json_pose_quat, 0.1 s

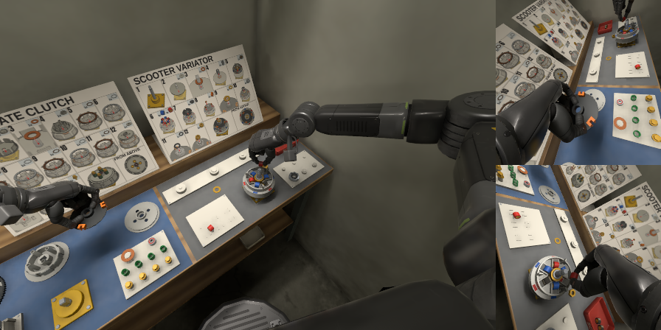R 504 -181 126, 9 -5 -99, 50 86 0, 3, tips 15 34 124, 16 58 125, 7 45 63, -10 42 56, -22 42 51. L 422 299 157, -13 -18 -97, -82 57 0, 11, tips 16 -29 106, 17 -65 108, 6 -46 62, -10 -43 56, -22 -42 51. Base. Head -15 50. Camera 67 -19 665, 62 -17 -77, -26 -97 0
{"right": {"position": [0.504, -0.181, 0.126], "rotation": [0.048, 0.260, 0.964, -0.014], "gripper": 0.003, "thumb": [0.015, 0.034, 0.124], "index": [0.016, 0.058, 0.125], "middle": [0.007, 0.045, 0.063], "ring": [-0.010, 0.042, 0.056], "little": [-0.022, 0.042, 0.051]}, "left": {"position": [0.422, 0.299, 0.157], "rotation": [0.100, 0.458, -0.882, 0.050], "gripper": 0.011, "thumb": [0.016, -0.029, 0.106], "index": [0.017, -0.065, 0.108], "middle": [0.006, -0.046, 0.062], "ring": [-0.010, -0.043, 0.056], "little": [-0.022, -0.042, 0.051]}, "base": [0.000, 0.000, 0.000], "head": [-0.262, 0.872]}

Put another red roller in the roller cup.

{"right": {"position": [0.504, -0.182, 0.105], "rotation": [0.050, 0.263, 0.963, -0.015], "gripper": 0.000, "thumb": [0.016, 0.044, 0.121], "index": [0.018, 0.048, 0.121], "ring": [-0.010, 0.043, 0.056], "little": [-0.021, 0.041, 0.051]}, "left": {"position": [0.423, 0.300, 0.157], "gripper": 0.000, "thumb": [0.016, -0.038, 0.102], "index": [0.019, -0.054, 0.103], "ring": [-0.011, -0.042, 0.056], "little": [-0.021, -0.041, 0.051]}, "head": [-0.262, 0.871]}
